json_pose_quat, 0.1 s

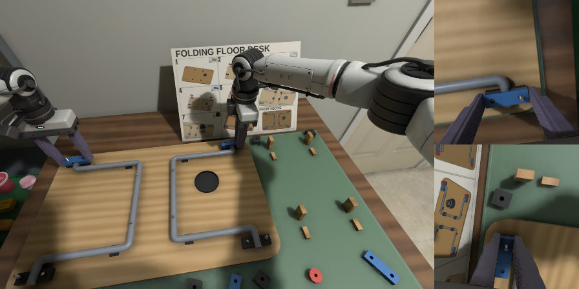R 593 -149 48, 0 0 -100, -100 0 0, 21. L 590 357 48, 0 0 -100, 0 100 0, 71. Base. Camera 148 -11 538, 66 -10 -74, -14 -99 0
{"right": {"position": [0.593, -0.149, 0.048], "rotation": [0.000, -0.707, 0.707, 0.000], "gripper": 0.021}, "left": {"position": [0.590, 0.357, 0.048], "rotation": [0.000, 0.000, -1.000, -0.002], "gripper": 0.071}, "base": [0.000, 0.000, 0.000]}

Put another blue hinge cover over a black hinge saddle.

{"right": {"gripper": 0.036}, "left": {"gripper": 0.082}}
